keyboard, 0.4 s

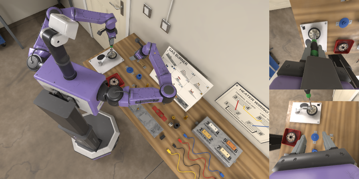R 63 1050 811, -47 82 33, 57 0 82, 56. L -113 1043 935, -1 100 1, 38 1 -92, 25. Base. Camera 1250, 6 89 45, 100 -7 0

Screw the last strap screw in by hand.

L> a1 f2 w1 k1 l1 x16
